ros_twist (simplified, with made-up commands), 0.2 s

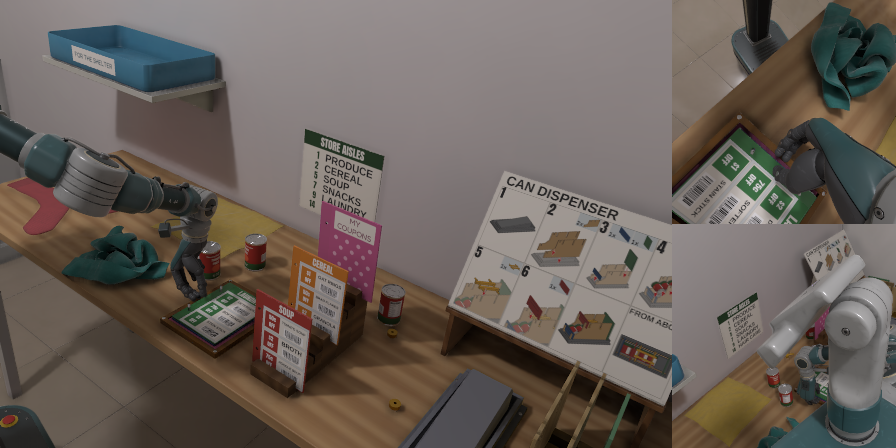R 488 -364 35, 13 -56 -82, -30 76 -57, 11, tips 15 34 124, 24 61 125, 7 60 125, -10 42 58, -22 41 52. Base. Camera -95 -1371 861, 63 62 -47, 74 -67 10

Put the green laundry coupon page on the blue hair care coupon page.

twist: {linear: {x: 0.002, y: -0.012, z: -0.004}, angular: {x: 0.26, y: 0.04, z: 0.00}}
gripper: {position: 0.012}
thumb: {thumb_x: 0.000, thumb_y: 0.000, thumb_z: 0.000}
index: {index_x: 0.000, index_y: 0.000, index_z: 0.000}
middle: {middle_x: 0.000, middle_y: 0.000, middle_z: 0.000}
ring: {ring_x: 0.000, ring_y: -0.003, ring_z: 0.010}
little: {little_x: 0.002, little_y: -0.005, little_z: 0.010}
cmd_vel: {linear: {x: 0.000, y: 0.000}, angular: {z: 0.00}}
